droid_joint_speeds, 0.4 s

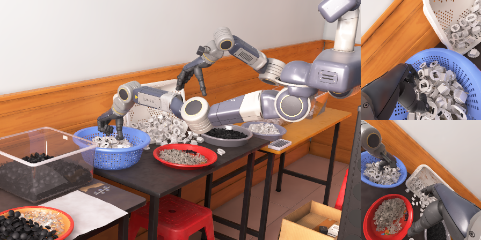R joints 4 89 -62 74 46 -99 57, 578 24 279, 0 0 -100, 100 0 0, 96, tips 15 -12 123, 21 106 124, 4 106 125, -13 107 122, -28 104 102. L joints 14 76 -46 20 52 -54 -12, 768 243 88, 0 0 -100, -98 18 0, 26, tips 16 -18 107, 16 -75 108, 7 -44 74, -10 -40 66, -21 -39 60. Torso joints 425. Camera -501 1616 717, 55 -79 -28, -81 -59 7

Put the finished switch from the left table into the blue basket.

[0.00, 0.00, 0.00, 0.00, 0.00, 0.00, 0.00, 0.00, 0.000, 0.000, 0.000, 0.000, 0.000, 0.000, 0.000, 0.000, 0.000, 0.000, 0.000, 0.000, 0.000, 0.000, 0.000, 0.27, 0.03, 0.00, 0.61, -0.10, -0.44, 0.27, 0.72, 0.000, 0.000, 0.000, 0.000, 0.000, 0.000, 0.000, 0.000, 0.000, 0.000, 0.000, 0.000, 0.000, 0.000, 0.000, 0.000]
